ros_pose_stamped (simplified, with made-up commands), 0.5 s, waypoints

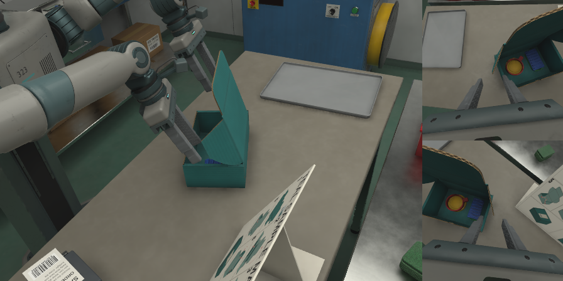R 613 -157 1008, 39 8 -92, 25 -97 2, 55. L 586 143 1010, 40 -3 -92, -10 -100 -1, 58. Base. Camera 859 -786 1580, -24 73 -64, 97 23 -10
right_pose: {position: {x: 0.6127, y: -0.1567, z: 1.0080}, orientation: {x: -0.971, y: -0.128, z: -0.201, w: 0.017}}
right_gripper: {position: 0.0548}
left_pose: {position: {x: 0.5862, y: 0.1425, z: 1.0100}, orientation: {x: 0.978, y: -0.050, z: 0.203, w: 0.003}}
left_gripper: {position: 0.0584}
base: {forward: 0.0000, left: 0.0000, turn_left: 0.000}

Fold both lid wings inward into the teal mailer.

right_pose: {position: {x: 0.6531, y: -0.1319, z: 1.0180}, orientation: {x: -0.972, y: -0.134, z: -0.193, w: 0.015}}
right_gripper: {position: 0.0108}
left_pose: {position: {x: 0.6271, y: 0.1213, z: 1.0200}, orientation: {x: 0.979, y: -0.060, z: 0.193, w: 0.004}}
left_gripper: {position: 0.0138}
base: {forward: -0.0007, left: -0.0003, turn_left: 0.000}
